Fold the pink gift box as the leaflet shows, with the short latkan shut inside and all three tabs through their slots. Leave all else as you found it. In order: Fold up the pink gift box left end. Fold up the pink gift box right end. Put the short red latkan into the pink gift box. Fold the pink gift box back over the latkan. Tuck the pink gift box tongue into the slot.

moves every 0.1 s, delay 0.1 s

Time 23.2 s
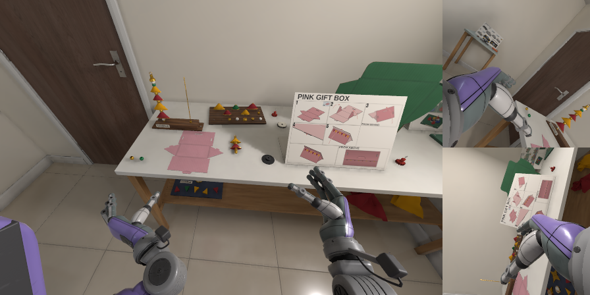C543 R553584310445484582578525557096t515488623i521606624m504606625r487607622e555602184 L441605309483520597598510515096t515512623i521394624m504394625r487393622e433600206

hold
B503502502
B511507507
B521514515
B532522522
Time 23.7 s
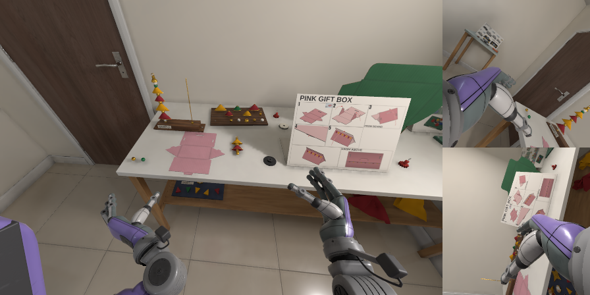C543 R553584310445483582578525558096t515488623i521606624m504606625r487607622e555602183 L441604309483519597598510515096t515512623i521394624m504394625r487393622e433600206

B541528529
B548533534
B552536537
B554538538
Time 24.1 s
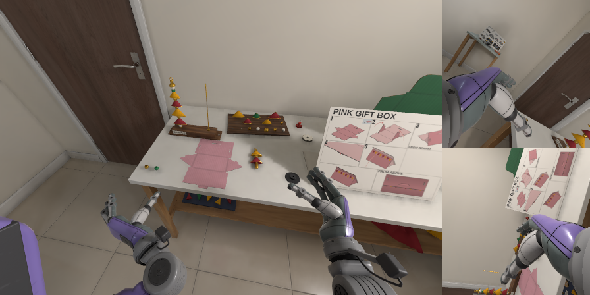C543 R553584310445483582578525557096t515488623i521606624m504606625r487607622e556602180 L441605309484519597598510515096t515512623i521394624m504394625r487393622e433600204

B553537537
B549534535
B545531532
B538526527
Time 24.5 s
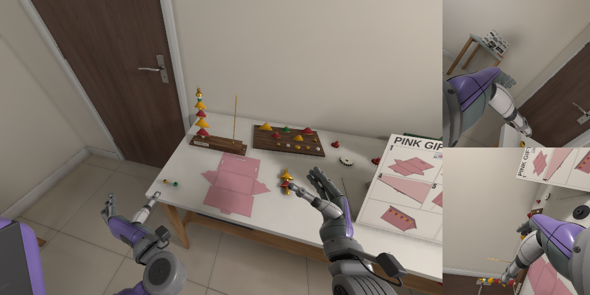C543 R553584310445484582578525557096t515488623i521606624m504606625r487607622e556602180 L441605309484520597598510515096t515512623i521394624m504394625r487393622e433600204

B528519520
B518513513
B507505506
hold
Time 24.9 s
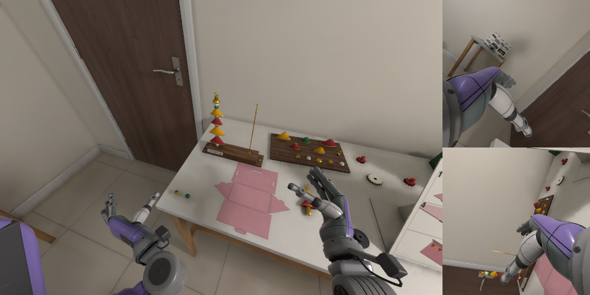C544 R553584310445484582578525557096t515488623i521606624m504606625r487607622e556602183 L441605309484520597598510515096t515512623i521394624m504394625r487393622e433600205

hold
hold
hold
hold
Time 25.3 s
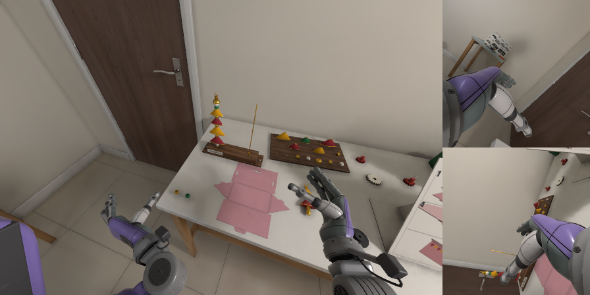C543 R553584310445484582578525557096t515488623i521606624m504606625r487607622e555602184 L441605309483520597598510515096t515512623i521394624m504394625r487393622e433600206

hold
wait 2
R498503501499499497500
R494507503497498491500
R490511505495497485500e502502505
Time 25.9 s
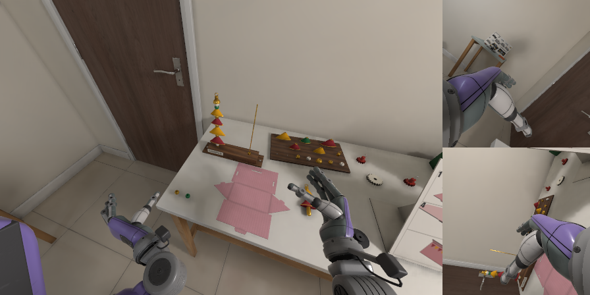C543 R553584310445484582578525558096t515488623i521606624m504606625r487607622e556602184 L441605309483520597598510515096t515512623i521394624m504394625r487393622e433600206

R486515506494496479500e501502507
R482521506492494473500e504502508
R482525505491492468500e508502509
R481529505490489464500e509503511
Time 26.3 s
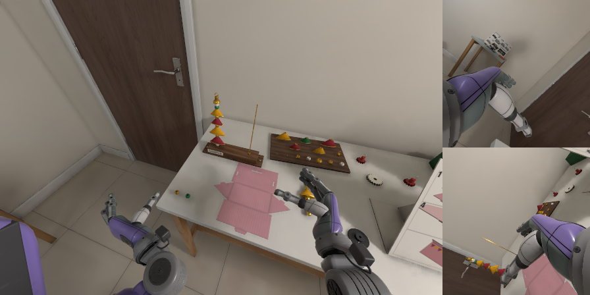C543 R547592312439509579579506561096t515488623i521606624m504606625r487607622e557603186 L441605309483519597598510515096t515512623i521394624m504394625r487393622e433600206

R482531503490487461500e510503512
R483532501490485459500e511502512
R485534498490483457500e511501512
R489532497491482458500e510501512
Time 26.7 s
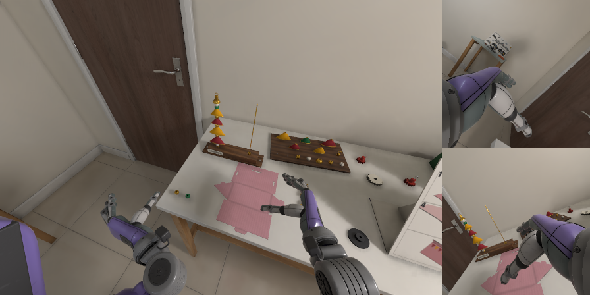C543 R540606313443553564562476575096t515488623i521606624m504606625r487607622e561604191 L441605309483520597598510515096t515512623i521394624m504394625r487393622e433600206

R493530495492482460500e510501512
R496527494493482463500e510501511
R498523494494483468500e509501510
R500519495494484472500e507500509
